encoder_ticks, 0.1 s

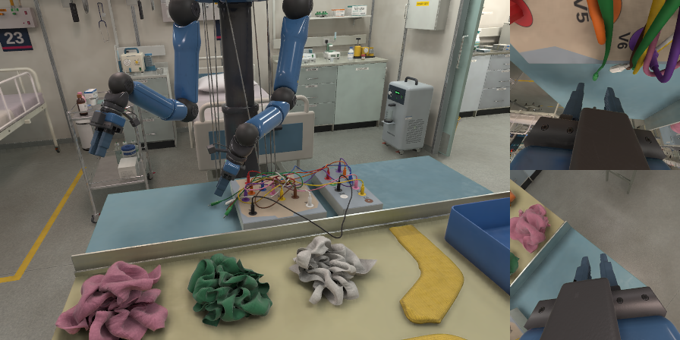R joints 42 3 122 0 -88 0, 432 -530 254, 45 -40 -80, -66 -75 0, 21. L joints -37 18 71 26 -79 111, 424 -167 70, -12 -45 -89, 97 -24 0, 40. Torso joints 837. Base. Camera 1483 -239 630, -89 17 -42, 20 98 -3
2523,2085,3435,2047,1044,2046,21,1623,2255,2860,2341,1148,3310,40,837,0,0,2048

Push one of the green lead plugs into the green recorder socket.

2524,2085,3434,2048,1045,2046,21,1611,2261,2852,2320,1147,3323,24,837,0,0,2048
